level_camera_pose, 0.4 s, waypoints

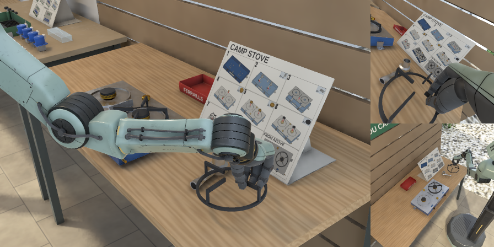R 101 643 892, -4 99 16, 56 -11 82, 0, tips 20 48 148, 26 67 151, 5 64 149, -16 60 145. Base. Camera 1558, -3 47 88, 100 6 0
R525661473496599516556489582000t500500500i500500500m500500500r500500500 B500500500

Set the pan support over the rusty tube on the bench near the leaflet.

R526671471496599516557489582000t501539480i500471486m501490495r501497499
